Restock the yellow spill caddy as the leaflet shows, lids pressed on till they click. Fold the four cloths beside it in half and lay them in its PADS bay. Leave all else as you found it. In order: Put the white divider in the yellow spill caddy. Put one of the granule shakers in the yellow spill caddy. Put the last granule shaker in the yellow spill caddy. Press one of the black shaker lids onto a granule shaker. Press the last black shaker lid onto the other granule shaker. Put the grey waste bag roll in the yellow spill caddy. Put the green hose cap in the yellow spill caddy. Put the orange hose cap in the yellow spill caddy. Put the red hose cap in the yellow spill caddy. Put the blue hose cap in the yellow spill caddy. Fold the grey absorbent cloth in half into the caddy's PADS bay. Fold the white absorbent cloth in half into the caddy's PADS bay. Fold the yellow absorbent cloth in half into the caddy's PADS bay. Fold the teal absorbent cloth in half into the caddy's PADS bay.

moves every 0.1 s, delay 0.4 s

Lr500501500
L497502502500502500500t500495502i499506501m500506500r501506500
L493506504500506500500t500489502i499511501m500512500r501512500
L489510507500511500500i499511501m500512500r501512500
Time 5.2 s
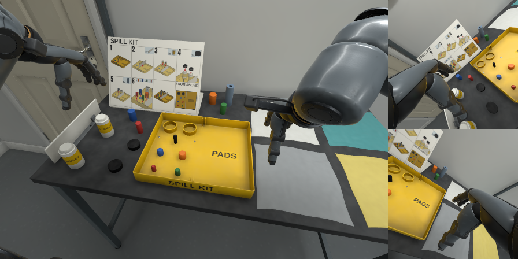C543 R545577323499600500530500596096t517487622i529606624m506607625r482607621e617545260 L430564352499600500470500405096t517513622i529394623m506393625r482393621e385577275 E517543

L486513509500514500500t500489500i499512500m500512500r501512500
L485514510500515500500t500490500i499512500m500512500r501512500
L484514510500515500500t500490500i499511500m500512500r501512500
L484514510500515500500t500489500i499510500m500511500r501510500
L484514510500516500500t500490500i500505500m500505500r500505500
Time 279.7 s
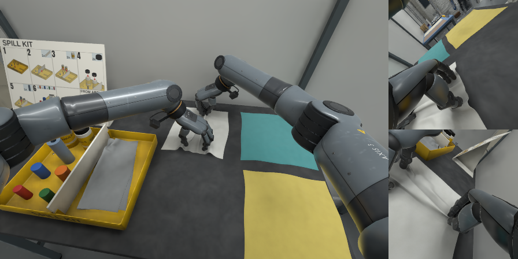C545 R511627396500600500401500517000t517538622i524551624m506547624r487548621e564564314 L501626353500600500401500517048t517486624i526421625m506421625r485421621e416558300 E495546

hold
hold
L500503501
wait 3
Lt500495500i500505500m500505500r500505500
hold
Lm500505500r500505500
Lt500495500i500505500m500505500r500505500
L499504501m500505500r500505500
Lt500495500i500505500m500505500r500505500
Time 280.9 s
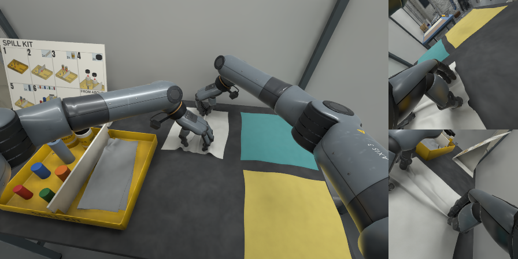C545 R511627397500600500401500517000t517538622i524551624m506547624r487548621e564564314 L501626353500600500401500517048t517486624i526421625m506421625r485422621e416558301 E495546

Lt500494500i499506500m500505500r500505500
Li500503500m500505500r500505500
L499503501t500493500i500501500m500505500r500505500
Lt500493499m500505500r500505500
Lt500493499m500505500r500505500
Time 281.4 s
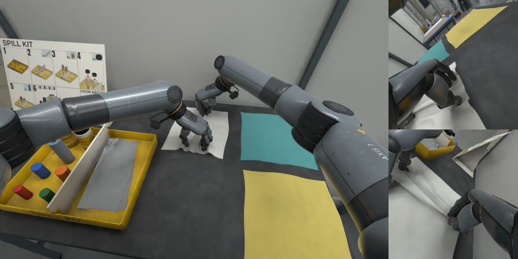C545 R511627397500600500401500517000t517538622i524551624m506547624r487548621e564564314 L502626353500600500401500517040t517483624i526423625m506430625r485430621e416558301 E495546

L500504501t500493500m500505500r500505500
Lm500505500r500505500
Lt500496500m500506500r500505500
Lt500494500m500506500r500506500
Lt500493499m500504499r501506500
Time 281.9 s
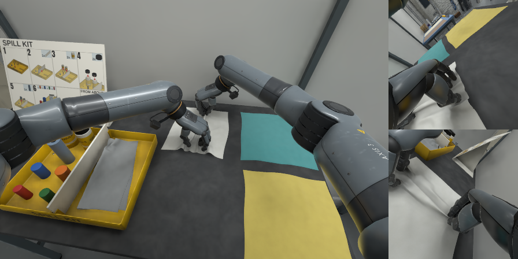C545 R511627397500600500401500517000t517538622i524551624m506547624r487548621e564564314 L501626353501600500401500517028t516475624i526423625m506437625r486438621e416558301 E495546

Lt500494500m500501499r501506500
L498503502t500495500r501506500
L498503501t500495500
Lt500495500
L500504501t500494499
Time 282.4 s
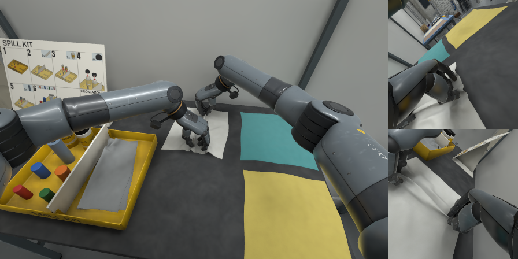C545 R511627397500600500401500517000t517538622i524551624m506547624r487548621e564564314 L502626353501600501401501517018t516468624i526425625m506442625r487446621e416558301 E495546

Lt500493499
L500504501t500492499
L500503501
Lt500494500
Lt501494498i500505499m500502499r499488499
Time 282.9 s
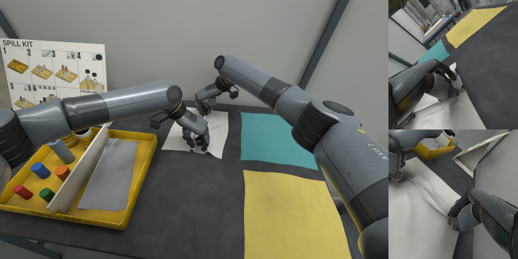C545 R511627397500600500401500517000t517538622i524551624m506547624r487548621e564564314 L501626353500600500401500517014t517464624i526423625m506442624r487452622e416558301 E495546

L500504501t502485494i499511498m500505498r499489499
L500504501t504476489i499517497m500509497
Lt503476488i499514497
hold
Lm500510496r500501500
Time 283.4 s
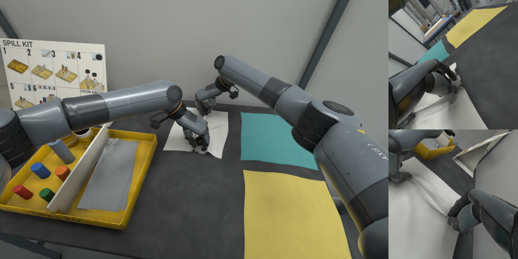C545 R511627397500600500401500517000t517538622i524551624m506547624r487548621e564564314 L501626353500600500401500517007t516457624i526424625m506442625r487450621e416558301 E495546

hold
hold
hold
hold
L499504500499500501500
hold
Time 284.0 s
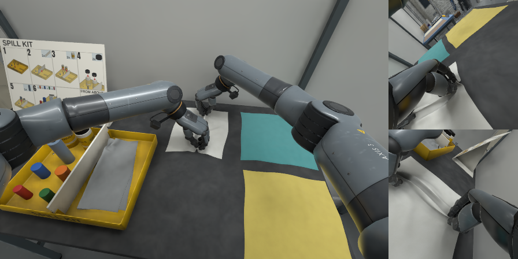C545 R511627397500600500401500517000t517538622i524551624m506547624r487548621e564564314 L502626353500600501401500517000t518449621i525433624m506443625r486442621e416558301 E495546

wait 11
R501502501 L499502500
R501500501 L499500500
R501498501 L499498500
R501495500 L499496500
R501493499 L500494500i499509497
R500492499 L501493500
R500493499 L501492500
R500493499 L500493500
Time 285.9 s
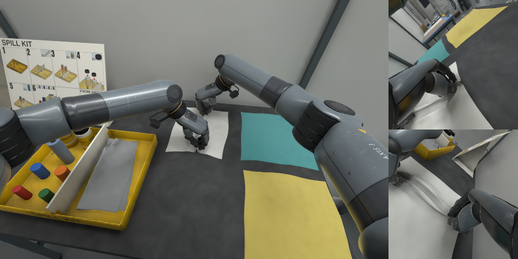C546 R511626396500600500401500517000t517538622i524551624m506547624r487548621e565564313 L501626353500600500401500517000t518448621i525433624m506443625r486442621e416558300 E495546

R500493499 L500493501
R500493500 L500493501
R500493500 L500493500
R500493499 L500494500
L500496500
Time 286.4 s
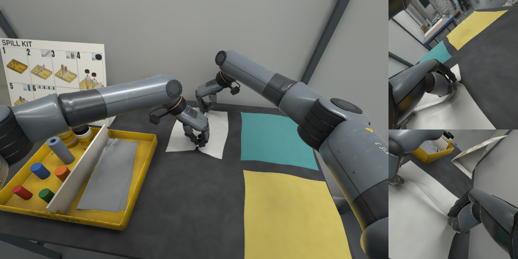C546 R511622396500600500401500517000t517538622i524551624m506547624r487548621e567562313 L501622353500600500401500517000t518448621i525433623m506443625r486442621e416556300 E495546

hold
hold
hold
hold
hold
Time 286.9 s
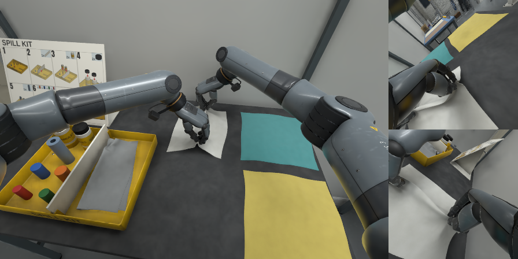C546 R511619396500600500401501517000t517538622i524551624m506547624r487548621e568561313 L501619353500600500401500517000t518448621i525433623m506443625r486442621e415555300 E495546

L500499499
hold
hold
L500500499
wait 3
R500499500 L500499500
R500495500e500494500 L500496500e500494500
R500490500e500489500 L500490500e500488500
R500484500e500484500 L500485500e500484500
R500480499e501481500 L500480499e500482500
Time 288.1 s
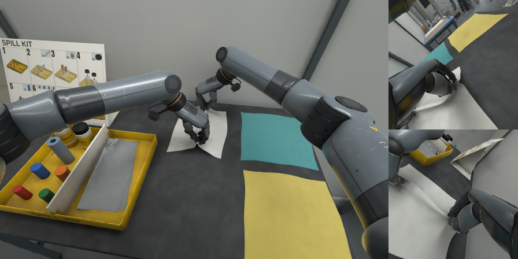C546 R511619396500600500401500517000t517538622i524551624m506547624r487548621e568561313 L501619353500600500401500517000t518448621i525433623m506443625r486442621e415555300 E495546

R500475499e502479500 L500475499e499479500
R500477500e501480500 L500477499e500480499
R500482500e500482500 L500482500e500482500
R500484500e500484500 L500484500e500483500
R500484500e500484500 L500484500e500484500
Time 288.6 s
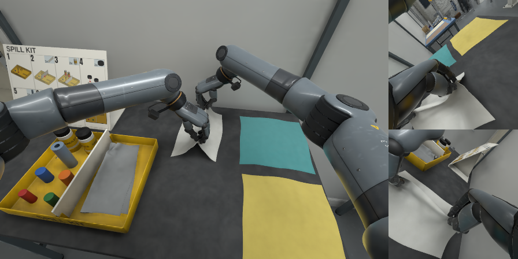C546 R511618396500600500401500517000t517538622i524551624m506547624r487548621e568561313 L501618353500600500401500517000t518448621i525433623m506443625r486442621e415555300 E495546

R500483500e500483500 L500483500e500484500
R500484499e500484500 L500484500e500484500
R500484499e500484500 L500484500e500484500
R500483500e500483500 L500483500e501483499
R500483500e500483500 L500483500e500483500
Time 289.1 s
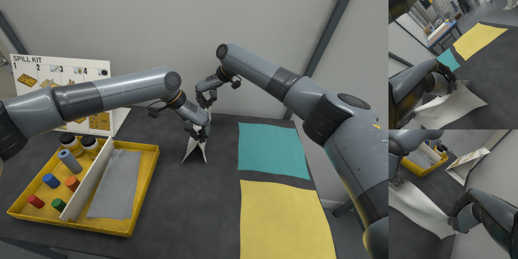C546 R511617396500600500401500517000t517538622i524551624m506547624r487548621e569561313 L501617353500600500401500517000t518448621i525433623m506443625r486442621e415554300 E495546

R500483500e500483500 L500483500e500483500
R500483500e500483500 L500483499e500483500
R500483500e500484500 L500484499e500484499
R500484500e500484500 L500484500e500484499
R500485499e500485500 L500485500e500485500
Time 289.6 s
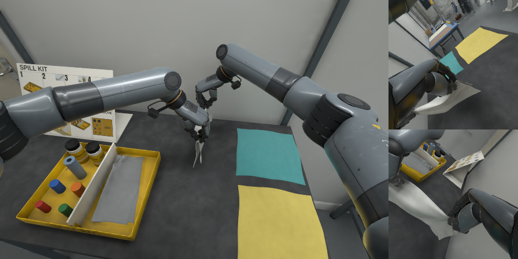C546 R511617396500600500401500517000t517538622i524551624m506547624r487548621e569561313 L501617353500600500401500517000t518448621i525433623m506443625r486442621e415554300 E495546

R500483500e500484500 L500484500e500483499
R500484500e500483500 L500484500e500483499
R500484500e500484500 L500484500e500484499
R500484500e500485500 L500484500e500485499
R500487499e500486500 L500486500e500486500
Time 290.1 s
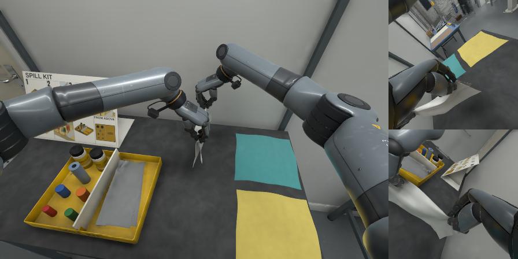C546 R511617396500600500401500517000t517538622i524551624m506547624r487548621e569561313 L501617353500600500401500517000t518448621i525433623m506443625r486442621e415555300 E495546

R500492499e499487499 L500492499e500488500
L500497499
hold
hold
hold
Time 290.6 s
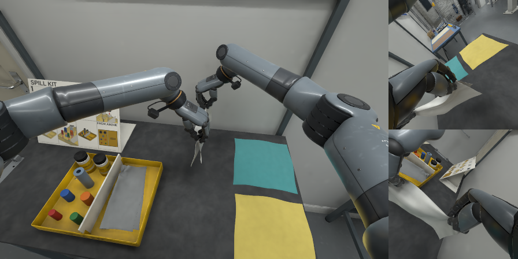C546 R511618396500600500401500517000t517538622i524551624m506547624r487548621e569561313 L501617353500600500401500517000t518448621i525433623m506443625r486442621e415555300 E495546

L500499500
hold
hold
R500499500
R500500499 L499500499
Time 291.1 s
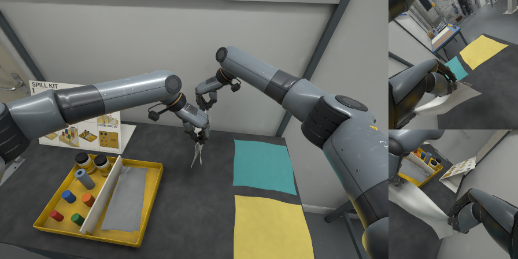C546 R511619396500600500401500517000t517538622i524551624m506547624r487548621e568561313 L501619353500600500401500517000t518448621i525433623m506443625r486442621e415555300 E495546

R497501495 L497501494
R495503489 L495503488
R493504483 L493504483
R491504480 L492505480
R490505479 L491506479
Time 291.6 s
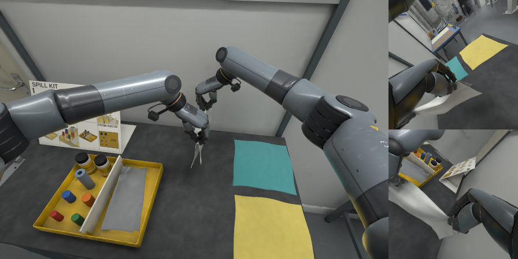C546 R511619395500600500401500517000t517538622i524551624m506547624r487548621e568561313 L501619352500600500401500517000t518448621i525433623m506443625r486442621e415555300 E495546

R490506479500499500500 L491506480500499500500
R490506479 L490506480e484495490
R490506480 L490506480
R490505480 L491505480
R490505479 L491506479
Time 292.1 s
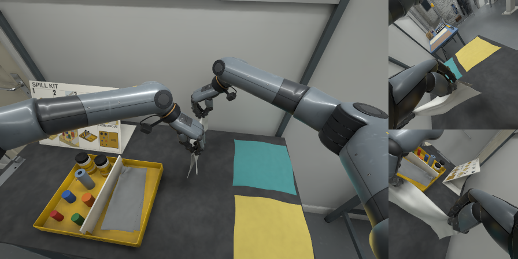C546 R506622386501600500401501517000t517538622i524551624m506547624r487548621e577563311 L497622343500600500401500517000t518448621i525433623m506443625r486442621e407555296 E495546

R491505479499499500500 L491506479
R490506480e507500496 L491506480
R490506480e506500497 L491506480500499500500
R491506480e507501496 L491507480
R491506479500499501500e507501496 L491506479
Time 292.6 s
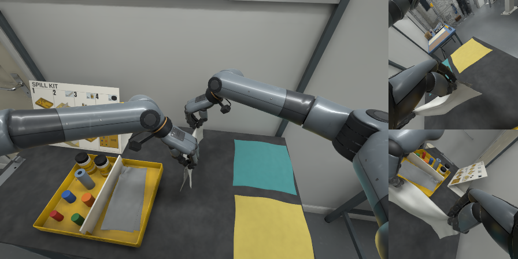C546 R501625374501600500401501516000t517538622i524551624m506547624r487548621e583565308 L492625331500600500401500516000t518448621i525433623m506443625r486442621e399553290 E495546

R490505479 L491506479
R490505480 L491506480
R489506480 L490506480
R489507481 L489507481
R487507482 L487507482
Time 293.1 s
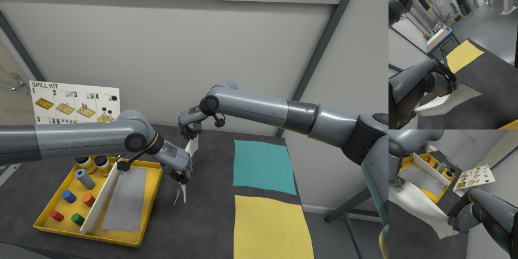C546 R496629363500600500401500515000t517538622i524551624m506547624r487548621e587565306 L487629320500600500401500515000t518448621i525433623m506443625r486442621e392552283 E495546

R486507483 L486507484
R485507484 L485508484
R484507485 L484508485e491494486
R484507485 L484507485
R484507486 L484507486
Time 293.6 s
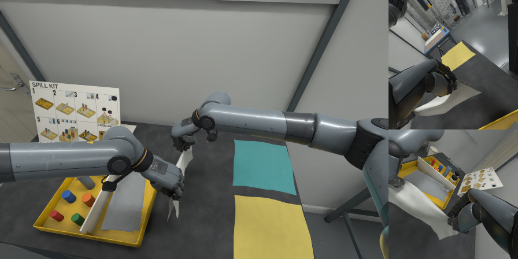C546 R489632352500600500401500515000t517538622i524551624m506547624r487548621e588567305 L481632309500600500401500515000t518448621i525433623m506443625r486442621e386552276 E495546

R484507487 L483508487
R483508489 L482507490
R481507492 L481507493500499500500
R479507495 L479507495
R478507497e481503506 L478507497
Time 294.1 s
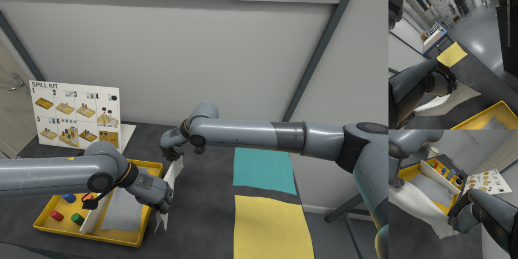C546 R481636345500600500401500515000t517538622i524551624m506547624r487548621e585571305 L472636301500600500401500515000t518448621i525433623m506443625r486442621e380549267 E495546

R478507499e480503505 L478507499
R479507500 L479508500
R480508501 L479508501
R479508502 L479508502
R479508503 L479508503
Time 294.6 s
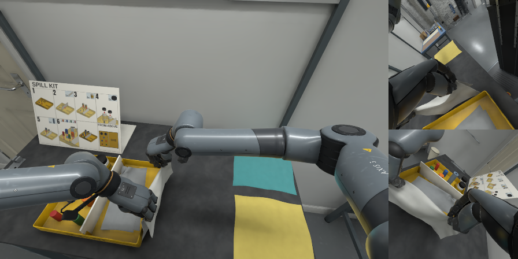C546 R469640341500600500401500515000t517538622i524551624m506547624r487548621e577574307 L461640298500600500401500514000t518448621i525433623m506443625r486442621e377547258 E495546

R479508503 L479508503
R479508503 L479508503
R480509503 L479509503
R480509503 L480509503
R480510503 L480510503
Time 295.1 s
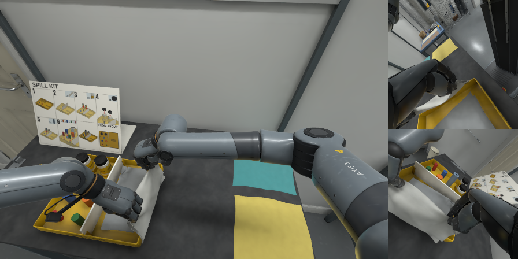C546 R458645342500600500401500515000t517538622i524551624m506547624r487548621e565578309 L449645299500600500401500514000t518448621i525433623m506443625r486442621e375546254 E495546

R480510503 L480511503
R480511503 L480511503
R481511502 L481512503
R481511502 L481512503
R481512503 L482513503e501502503
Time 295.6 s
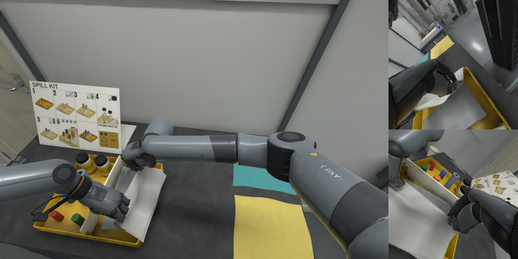C546 R446650344500600500401500515000t517538622i524551624m506547624r487548621e552581308 L437651301500600500401500514000t518448621i525433623m506443625r486442621e374547251 E495546

R483512502 L484513502
R488509502 L488510502
R492505502 L492506501
L497503500
hold
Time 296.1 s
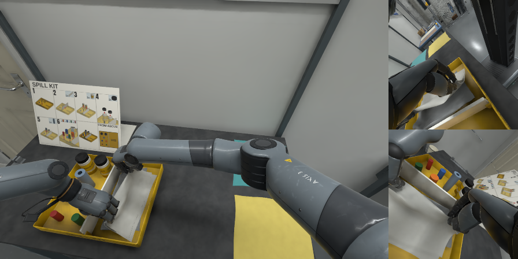C546 R436657345500600500401500514000t517538622i524551624m506547624r487548621e537582305 L427657302500600500401500514000t518448621i525433623m506443625r486442621e375548252 E495546

hold
hold
hold
R501502500 L501501501
R503504500 L503502501
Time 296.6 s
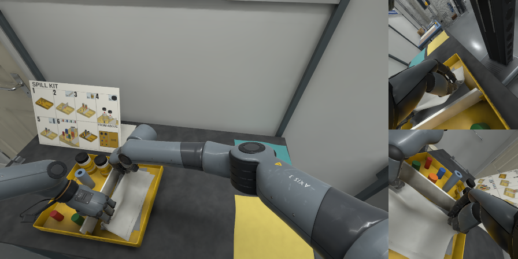C546 R433658346500600500401500515000t517538622i524551624m506547624r487548621e531583303 L424660303500600500401500514000t518448621i525433623m506443625r486442621e375550252 E495546

R504505500 L504503501
R505504501 L504503501
L503502501
hold
R500500499
hold
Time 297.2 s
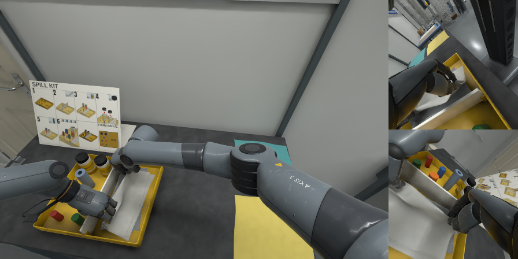C546 R434660346500600500401500514000t517538622i524551624m506547624r487548621e532584303 L425661303500600500401500514000t518448621i525433623m506443625r486442621e375551253 E495546

hold
Rt503525489i499485493m500492495 L501500500t502484492i499509498m500508496
R501500500t502514495i500494497m500501498r499506501 L502500499t501496497i500506499m500503498r500497501
R502500500t500498500i501508500m500513501r499514501 L502500499t499515502i500502500m500494499r499493501
R502500499t499488502i501515501m500521502r498517501 L502500500t499525503i500500501m500489500r499491500
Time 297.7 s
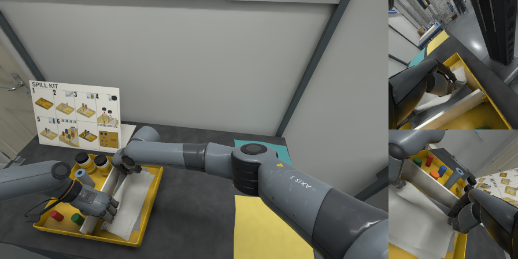C546 R434661346500600500401500515000t517538622i524551624m506547624r487548621e532584303 L426661303500600500401500514000t518448621i525433623m506443625r486442621e375551254 E495546

R502500499t499485503i501516501m500518501r499511499 L502500500t499526503i500498501m500488500
R502500500i501511501r499508499 L502499499t499516501i500498501m500493500
R502499500t500496500i500503500m500503499 L502499499t500505500m500498500
R502499500 L502500500
Rm500499500
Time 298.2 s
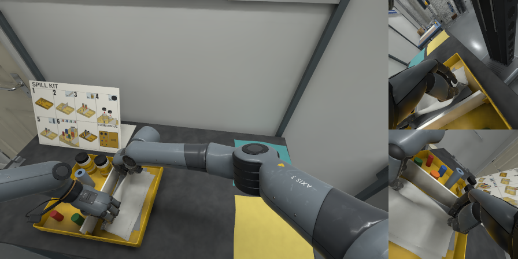C546 R435661346500600500401500515012t517533623i525562624m506562625r486562622e533584303 L426661303500600500401500514013t517465623i525434624m506436624r486434621e375551254 E495546

hold
hold
R500496500e500495503 L500496499
R500492499 L501492499
R500490499 L501490500
R500490499 L502490500
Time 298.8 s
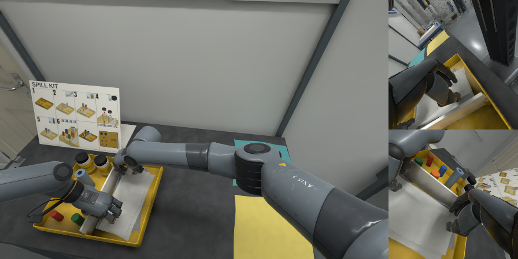C546 R436661346500600500401500515025t517526623i525568625m506568625r486568621e534584303 L427661303500600500401500514025t517474623i525432625m506432624r486432621e375551254 E495546

R501490501 L501490500
R501490500 L501490500
R502487500 L504487499
R503483499 L507483499
R505481499 L508481499
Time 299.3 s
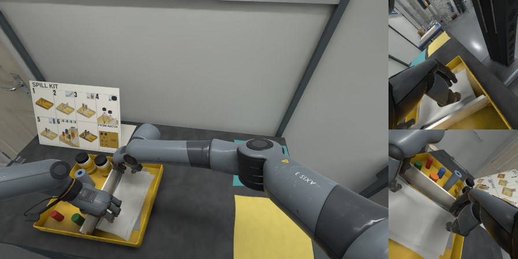C546 R436657346500600500401500515025t517526623i525568625m506567625r486568621e536582305 L428658303500600500401500514025t517474623i525432625m506432624r486432621e375549253 E495546

R505480499 L508481498
R505481499 L507481499
R504483499 L507482499
R502489499 L504490499
L501497500
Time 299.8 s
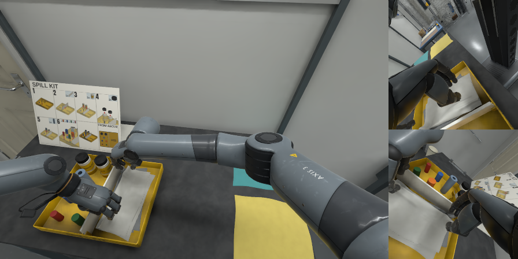C546 R437649346500600500401500515025t517526623i525568625m506567625r486568621e540579307 L430650303500600500401500514025t517474623i525432625m506432624r486432621e374545250 E495546

hold
L500500500
R501500500t500497501i500503500m500503500r500503500 L502500500t500503500i500497500m500498500r500497500
R510500500t500491501i501509500m500509500r499509500 L510500499t500508500i501492500m500492500r499492500
R520501500t500489500i501511500m500511500r499511500 L520501499t500511500i501489500m500489500r499489500
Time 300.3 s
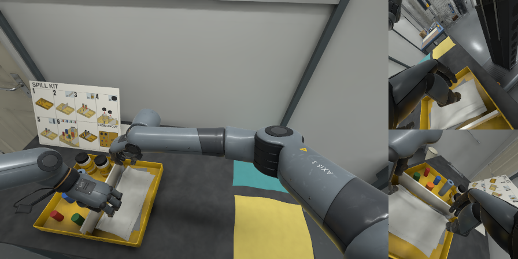C546 R439642345500600500401500515025t517526623i525568625m506567625r486568621e544577309 L432643302500600500401500514025t517474623i525432625m506432624r486432621e374542248 E495546

R530502500e529498503 L530502499
R536503499 L536502500
R539504499 L537502500i500499500e505508519
R538503499 L537502498
R537503499499499499500 L537502498
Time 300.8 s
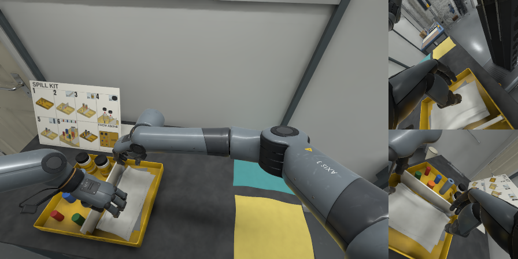C546 R443642345500600500401500515039t517519624i526575625m506575625r485575621e549577310 L437643302500600500401500514039t517480623i526425625m506425625r485425621e375543249 E495546

R537503499 L537502498
R537503499 L537502499
R537503499 L537502498
R537503497e530493491 L537503496
R537503495e530493489 L537503495
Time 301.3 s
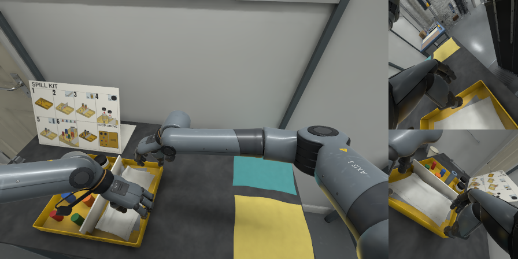C546 R463644345500600500401500514047t517515623i526579625m506579625r485579621e568577309 L457644302500600500401500514048t517485623i526421625m506421625r485421621e377548259 E495546

R536504492500501500500e530494487 L536503493500501500500
R536504491 L535504490
R536504491 L535504490
R536504490500501499500 L535504490501501499500
R535504490 L535504489
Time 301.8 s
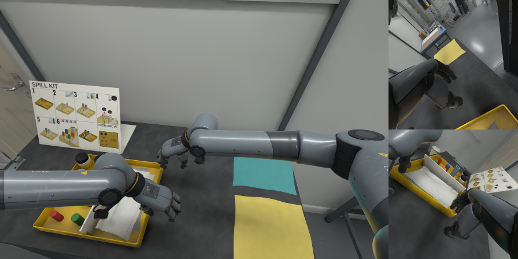C546 R484646343500600500401500514047t517515623i526579625m506579625r485579621e585575303 L477646300500600500401500514048t517485623i526421625m506421625r485421621e383557271 E495546

R535505490 L535504489
R536504490 L535504490500500500500
R536504490499501500500 L535504490500501500500
R536505490 L535504489
R535506490 L535505488e527519511
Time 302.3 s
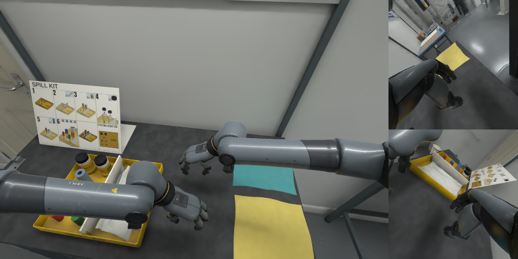C546 R504648338500600500401500516047t517515623i526579625m506579625r485579621e601571294 L497648295500600500401500516048t517485623i526421625m506421625r485421621e393568280 E495546

R534506488 L534506487
R534506487e515483482 L533507486
R534507486500500499500 L533507485
R533508485 L532507485
R533508485500500500500 L532508484
